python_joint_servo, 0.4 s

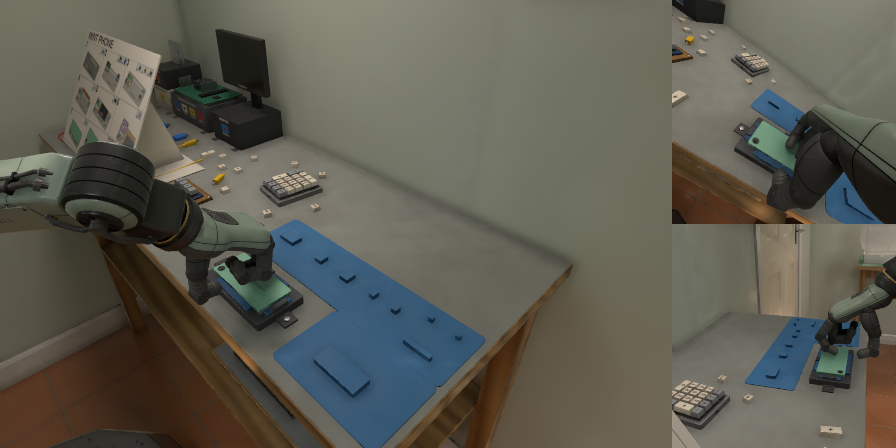R joints 64 -11 111 31 -79 -50, 340 -259 30, 1 7 -100, 98 -21 0, 23, tips 22 26 130, 22 85 130, 8 52 86, -14 49 76. Torso joints 731. Camera 40 -660 461, 67 48 -56, 58 -82 -2
arm.servo_j([1.110, -0.200, 1.942, 0.541, -1.380, -0.878])
arm.gripper.move(0.023)
arm.move_thumb(0.022, 0.026, 0.130)
arm.move_index(0.022, 0.085, 0.130)
arm.move_middle(0.008, 0.052, 0.086)
arm.move_ring(-0.014, 0.049, 0.076)
torso.move(0.731)

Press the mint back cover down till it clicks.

arm.servo_j([1.111, -0.200, 1.920, 0.543, -1.361, -0.890])
arm.gripper.move(0.028)
arm.move_thumb(0.022, 0.024, 0.129)
arm.move_index(0.022, 0.089, 0.131)
arm.move_middle(0.008, 0.052, 0.089)
arm.move_ring(-0.014, 0.049, 0.080)
